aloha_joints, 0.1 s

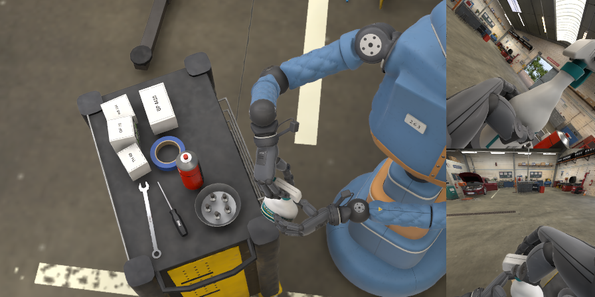R joints 44 44 -13 111 73 -86 45, 499 -235 1290, -6 59 -81, 100 9 -1, 19, tips 17 27 124, 25 62 125, 6 63 124, -13 56 121. L joints 35 -6 -64 69 -58 -15 173, 504 -244 1118, 13 -99 -4, -99 -13 -2, 49, tips 16 -7 124, 26 -73 124, 6 -73 124, -15 -73 121. Torso joints 546. Camera 1030 121 2872, -30 -32 -90, -60 80 -9
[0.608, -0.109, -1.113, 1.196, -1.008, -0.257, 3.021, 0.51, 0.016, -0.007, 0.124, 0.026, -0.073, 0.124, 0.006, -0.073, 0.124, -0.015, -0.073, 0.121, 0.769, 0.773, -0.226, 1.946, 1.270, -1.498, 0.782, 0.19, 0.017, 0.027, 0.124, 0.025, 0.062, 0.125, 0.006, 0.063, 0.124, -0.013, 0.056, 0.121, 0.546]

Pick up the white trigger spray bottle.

[0.603, -0.112, -1.106, 1.194, -1.019, -0.252, 3.024, 0.36, 0.020, -0.050, 0.114, 0.024, -0.049, 0.117, 0.006, -0.060, 0.120, -0.014, -0.065, 0.119, 0.768, 0.775, -0.227, 1.948, 1.267, -1.499, 0.781, 0.21, 0.018, 0.027, 0.123, 0.025, 0.063, 0.125, 0.006, 0.063, 0.124, -0.013, 0.058, 0.121, 0.546]
